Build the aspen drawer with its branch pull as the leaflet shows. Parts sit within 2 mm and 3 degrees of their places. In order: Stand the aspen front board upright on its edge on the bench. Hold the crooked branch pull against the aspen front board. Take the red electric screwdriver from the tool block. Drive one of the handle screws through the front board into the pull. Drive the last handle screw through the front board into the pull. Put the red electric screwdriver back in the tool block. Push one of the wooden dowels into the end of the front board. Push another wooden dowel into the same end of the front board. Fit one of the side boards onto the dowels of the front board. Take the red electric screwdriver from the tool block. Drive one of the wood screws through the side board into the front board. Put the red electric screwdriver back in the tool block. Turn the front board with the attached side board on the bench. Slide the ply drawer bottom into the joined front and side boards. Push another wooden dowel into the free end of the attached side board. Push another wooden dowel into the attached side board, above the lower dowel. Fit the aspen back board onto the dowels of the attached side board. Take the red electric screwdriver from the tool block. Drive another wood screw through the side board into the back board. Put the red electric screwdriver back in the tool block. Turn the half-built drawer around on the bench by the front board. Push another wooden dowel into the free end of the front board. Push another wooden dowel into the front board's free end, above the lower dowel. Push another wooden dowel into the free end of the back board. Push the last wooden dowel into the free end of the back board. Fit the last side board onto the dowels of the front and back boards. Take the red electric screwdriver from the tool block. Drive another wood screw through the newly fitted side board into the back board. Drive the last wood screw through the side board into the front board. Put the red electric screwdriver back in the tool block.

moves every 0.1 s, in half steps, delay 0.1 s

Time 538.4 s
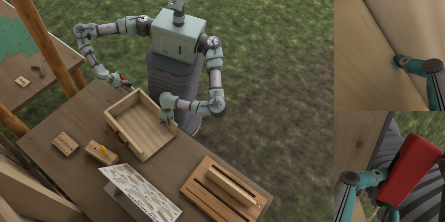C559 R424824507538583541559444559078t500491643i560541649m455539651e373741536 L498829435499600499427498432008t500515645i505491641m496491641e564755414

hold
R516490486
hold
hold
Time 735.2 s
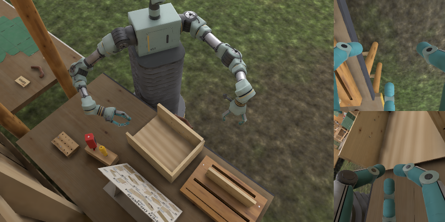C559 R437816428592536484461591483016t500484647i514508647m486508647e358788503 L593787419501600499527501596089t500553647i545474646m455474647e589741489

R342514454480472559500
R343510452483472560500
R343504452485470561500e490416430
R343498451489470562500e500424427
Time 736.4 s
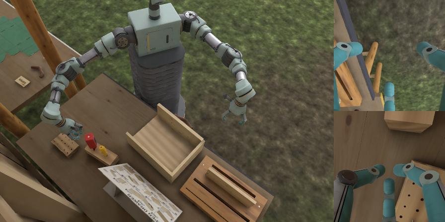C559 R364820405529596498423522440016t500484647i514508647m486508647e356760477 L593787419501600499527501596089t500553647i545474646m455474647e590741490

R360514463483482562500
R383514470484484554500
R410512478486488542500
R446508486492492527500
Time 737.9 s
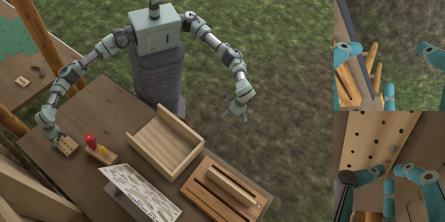C559 R334823396487598488431482430016t500484647i514508647m486508647e359762473 L593787419500600499527501596089t500553647i545474646m455474647e590741490

R502500505498500499500t500501499i499499499m501500499
R502506505t500506498i493496497m507496497
R504514506t500501500i499499500m501500500
R505520504t500507497i491495496m508495496
R503522503t500498501i502501501m498501501
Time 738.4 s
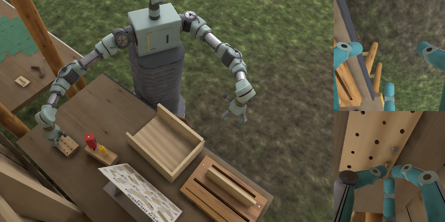C559 R334824397488598487431482430008t500487646i510506645m490506645e359762473 L593787419500600499527501596089t500553647i545474646m455474647e590741490

R503520503
R500516504
R503514503
hold
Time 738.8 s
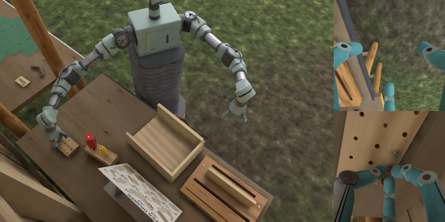C559 R335828396488598487431482430011t500486646i511506646m488506646e360764473 L593787419500600499527501596089t500553647i545474646m455474647e590741490

R502506505
R500500504
R500498504
hold
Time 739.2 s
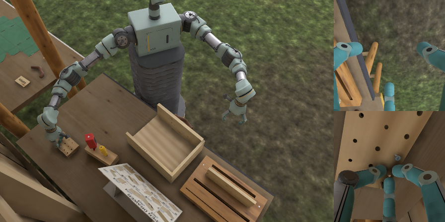C559 R335829397488598487431482430012t500486646i512507646m488507646e360765473 L593787419500600499527501596089t500553647i545474646m455474647e590741490

hold
R501498503t500504500i497498500m503499500
R501500503t500505500i496498500
Rm503498500
Rt500504500i496498500m503498500
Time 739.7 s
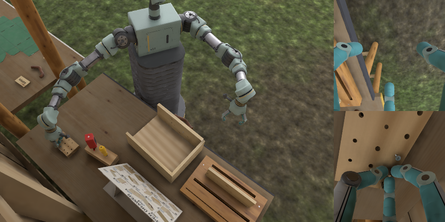C559 R335830397488598487431482430006t500490646i510505646m490506646e360765473 L593787419500600499527501596089t500553647i545474646m455474647e590741490

Rt500504500i496498500m503498500
Rt500501499i498499499m501499499
Rt500503498i494497496m506497496
Rt500506496i490494493m510494494
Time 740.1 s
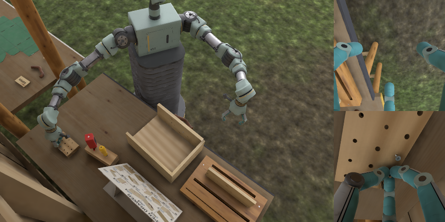C559 R335830397488598487431482430003t500492646i508505647m490506647e360765473 L593787419500600499527501596089t500553647i545474646m455474647e590741490

Rt500507496i490494493m511494494
hold
Rm509495494
R500492504i491496495
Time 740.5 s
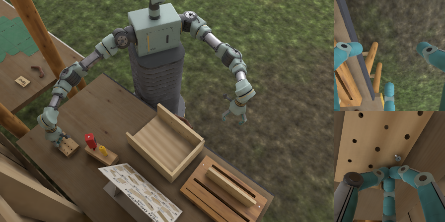C559 R335830397488598487431482430001t500492646i507504646m491505646e360765472 L593787419500600499527501596089t500553647i545474646m455474647e590741490

R500488504
R500480504
R502472505
R502460505
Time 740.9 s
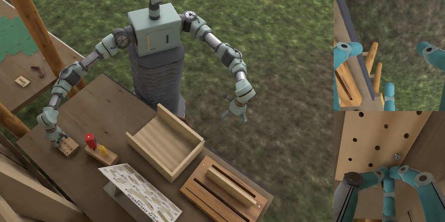C559 R335829397488598487431482430001t500492646i507504646m491505645e360765473 L593787419501600499527501596089t500553647i545474646m455474647e590741490

R507452505499500497500
R524448509502500490500
R546448515503500480500
R582456525509500465500
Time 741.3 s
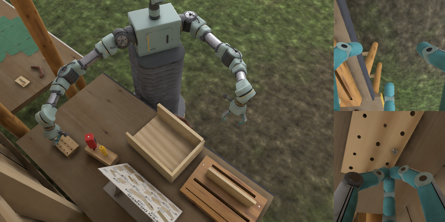C559 R336822397490599487430484430001t500492645i507504646m491505645e358762474 L593787419501600499527501596089t500553647i545474646m455474647e590741490

R612462532512502453500
R635466539515502444500
R649468542517502438500e499504504
R654468546520502437500
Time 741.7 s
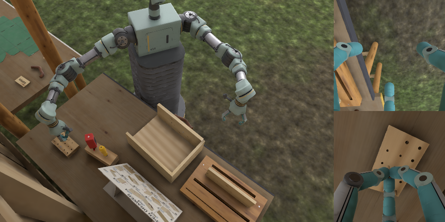C559 R352817401512599493428504430001t500492645i507504646m491505645e356759475 L593787419500600499527501596089t500553647i545474646m455474647e590741490

R656466547521502440500
R656464547522504442500
R656460547525504445500
R656460545526506450500
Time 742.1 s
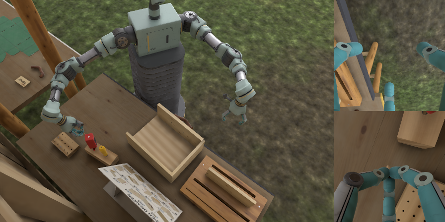C559 R376813407541591502433532433001t500492645i507504646m491505645e355759477 L593787419500600499527501596089t500553647i545474646m455474647e590741490

R659460544526506454500e508518495
R660460542527508459500e512524492
R660462542527510463500e515530489
R659462538527512468500e520536488
